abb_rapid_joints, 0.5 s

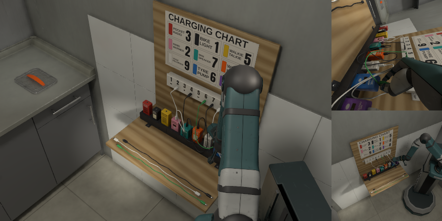R joints 102 44 124 -44 -45, -71 -531 988, -51 -32 -80, 37 -92 13, 0, tips 14 37 124, 17 56 126, 7 45 63. Torso joints 784. Base. Camera 268 367 1989, -9 -73 -67, -99 12 0
MoveAbsJ [102.5,43.7,124.1,-43.9,-44.8], vmax, fine, tool0;
g_MoveTo 0.0;
Set_thumb [13.6,36.6,123.8];
Set_index [17.0,56.1,125.5];
Set_middle [6.5,44.7,62.7];
Set_torso [784.3];
Set_base [0.0,0.0,0.0];

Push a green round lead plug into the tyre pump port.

MoveAbsJ [102.5,44.7,123.6,-44.1,-44.8], vmax, fine, tool0;
Set_thumb [16.9,56.1,116.7];
Set_index [20.0,35.1,116.6];
Set_middle [6.5,44.7,62.6];
